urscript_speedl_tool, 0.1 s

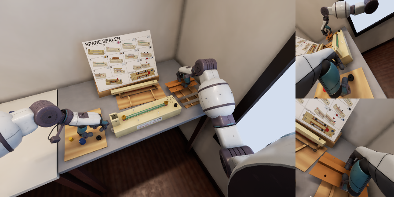R 228 625 688, -1 100 5, -33 -5 94, 4, tips 25 39 133, 27 75 135, 9 54 83. L -254 620 324, 1 100 -1, -85 0 -53, 16, tips 24 -33 133, 26 -84 135, 9 -54 93. Base. Head -24 48. Camera 1496, 0 75 66, 100 0 0

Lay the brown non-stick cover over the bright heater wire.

speedl(in_tool([0.195, -0.027, -0.055, 0.00, 0.00, 0.00]), a=5) # right
rq_move(255) # right
set_thumb([0.000, 0.000, 0.000]) # right
set_index([0.000, 0.000, 0.000]) # right
set_middle([0.000, 0.000, 0.000]) # right
speedl(in_tool([0.000, 0.000, 0.000, 0.00, 0.00, 0.00]), a=5) # left
rq_move(220) # left
set_thumb([0.000, 0.000, 0.000]) # left
set_index([0.000, 0.000, 0.000]) # left
set_middle([0.000, 0.000, 0.000]) # left
set_base([0.000, 0.000, 0.00])
set_head([0.00, 0.00])
